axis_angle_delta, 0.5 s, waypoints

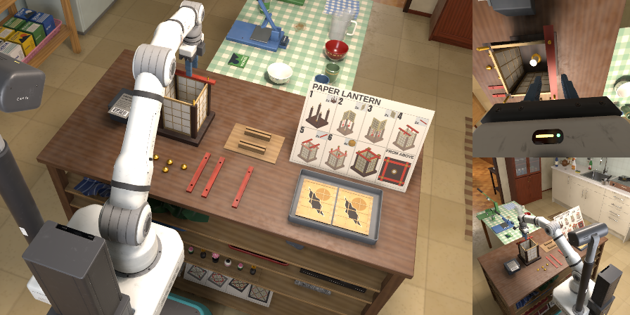R 722 84 228, 0 0 -100, 100 -2 0, 40. Base. Camera -476 -407 1282, 63 16 -76, 31 -95 6

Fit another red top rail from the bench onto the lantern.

position: -9.6 -10.4 -0.3; rotation: 0.00 -0.01 1.00 30.0
base: 0.0 0.0 0.0
